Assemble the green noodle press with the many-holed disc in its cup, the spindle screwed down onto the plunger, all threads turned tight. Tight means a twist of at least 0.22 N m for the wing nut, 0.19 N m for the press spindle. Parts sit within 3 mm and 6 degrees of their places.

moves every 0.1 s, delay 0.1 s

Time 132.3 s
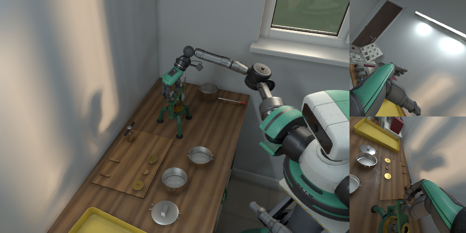C540 R498701535500600500419500442016t515532624i524562625m506563625r490540566l479539559e594673534 L531627329427505568568515572096t515512623i521394624m504394625r487393622l472396602e635694296

R499502496501540500500
R496500495501549500500
R492500496500552501500
R489500497500554501500t502502500
R488500501500556501500
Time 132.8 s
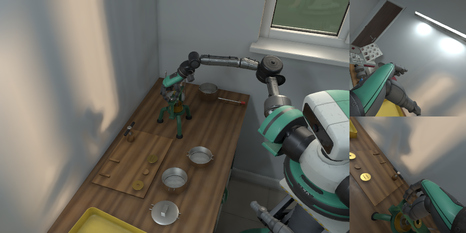C540 R497703534501600500401501511019t513529624i524562625m506563625r490540566l479539559e604663532 L532626330427505568568515572096t515512623i521394624m504394625r487393622l472396602e635694296

R489500506501557501500t503504500
R491500511501558501500t504505500
R495500515501556501500t504506499
R499500516501553500500t504507499
R504500516501550500500t503508499
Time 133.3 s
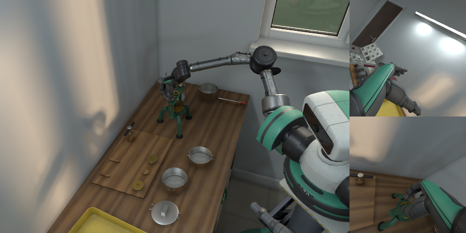C540 R493702538500600499452500588020t515528625i524562625m506563625r490540566l479539559e592647524 L532627329427505568568515572096t515512623i521394624m504394625r487393622l472396602e635694296

R506500513501541500500
R505500508501524500500t500508498
hold
R502499502500502499500
Rt498504498
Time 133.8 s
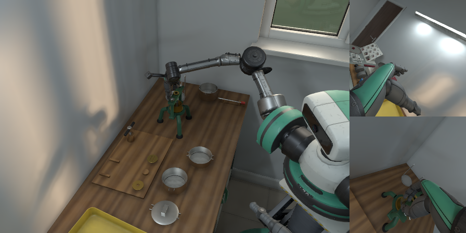C540 R494703542499600500497500600015t518533624i524562625m506563625r490540566l479539559e581646521 L531627329427505568568515572096t515512623i521394624m504394625r487393622l472396602e635694296

hold
Rt497503499
R501498500500494500500t497502499
R502493498500473500500t496502500
R504488496499452500500t496501500
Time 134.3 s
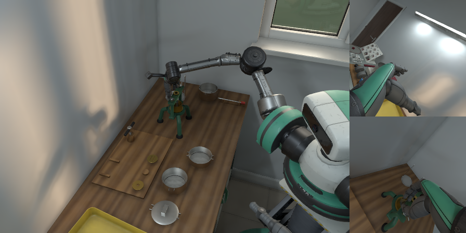C540 R494702542500600500491500600014t517534624i524562625m506563625r490540566l479539559e581646521 L531627329427505568568515572096t515512623i521394624m504394625r487393622l472396602e635694296

R506487494499440500500
R507491494500437500500t495500500
R505496494500438500500t499498500
R503499494500441500500t501497500
R502500494499442500500t502497500
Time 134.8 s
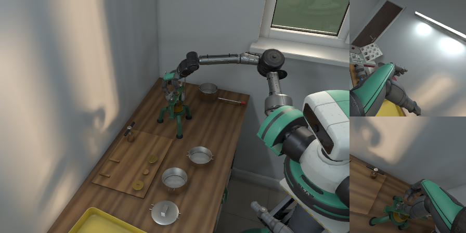C540 R497698539501600500411501546014t513533624i524562625m506563625r490540566l479539559e602653528 L532627329427505569568515572096t515512623i521394624m504394625r487393622l472396602e635694296

R503500494499442500500
R503500494499441500500
R503500493500440500500
R502505494500454500500
R501512497
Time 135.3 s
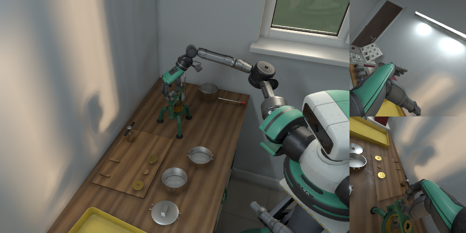C540 R498699536500600500413500450016t515531624i524562625m506563625r490540566l479539559e598671534 L532627329427505568568515572096t515512623i521394624m504394625r487393622l472396602e635694296

R501513498500507500500
R500506497500529500500
R499501496501543500500
R495500495501550500500
R491500497501553501500
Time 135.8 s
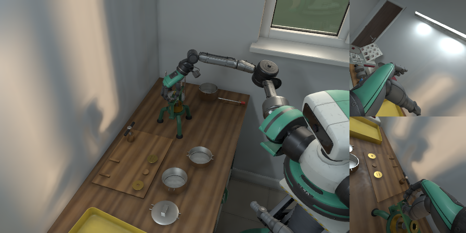C540 R498703534501600500402501480017t515531624i524562625m506563625r490540566l479539559e601669533 L532626329427505568568515572096t515512623i521394624m504394625r487393622l472396602e635694296

R489500499500555501500
R489500503500556501500t502503500
R489500508500558501500t503505500
R492500513501558501500
R495500515501556501500t504507499
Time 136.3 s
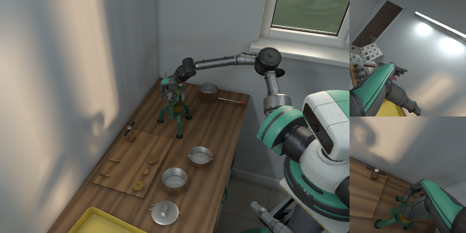C540 R494702536501600500427501569021t513527625i524562625m506563625r490540566l479539559e598650526 L532627329427505568568515572096t515512623i521394624m504394625r487393622l472396602e635694296

R501501516501552501500t503508499
R506500516500549500500t503508499
R508496511500521500500t502508499
R506490502500481499500
R506487497500450499500t499507498
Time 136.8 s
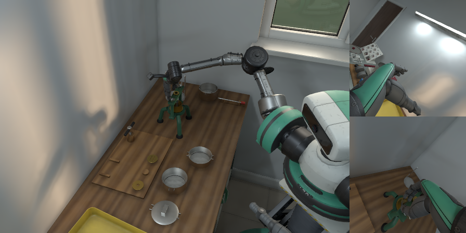C540 R494702541500600500482500598016t518531625i524562625m506563625r490540566l479539559e583646522 L531627329427505568568514572096t515512623i521394624m504394625r487393622l472396602e635694296

R507489495500438499500t497505498
R507495495499438500500
R505498495499440500500t498497500
R503500495500442500500t499495501
R502500494500442500500t499495501
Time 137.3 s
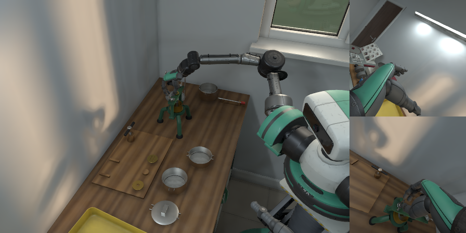C540 R497699539501600500407501538012t516535623i524562625m506563625r490540566l479539559e603654528 L532627329427505568568515572096t515512623i521394624m504394625r487393622l472396602e635694296

R503500494499442500500
R504499494499440499500
R503502494500445500500
R502509496500465500500
R501513498500491500500
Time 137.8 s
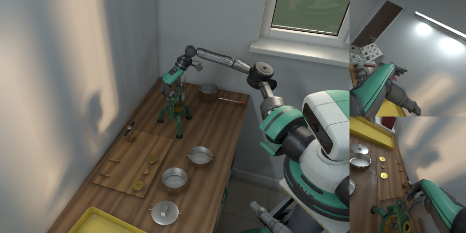C540 R498699536500600500416500445016t515532624i524562625m506563625r490540566l479539559e596672534 L532627329427505568568515572096t515512623i521394624m504394625r487393622l472396602e635694296

R501510498500518499500
R499503496500536500500
R497500495501546500500
R493500495501550501500
R490500497501552501500t502502500
